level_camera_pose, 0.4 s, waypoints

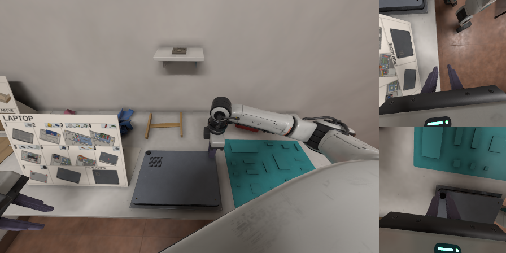R 99 523 323, 0 100 0, -2 0 -100, 20. L -423 450 65, 0 100 0, 8 0 -100, 31. Base. Head -24 47. Camera 1368, 0 73 68, 100 0 0
R525631331500600500498500400020 L394613266500600500508500400031 B500500500 E500500

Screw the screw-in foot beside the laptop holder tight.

R525631331500600500498500400035 L394613266500600500508500400032
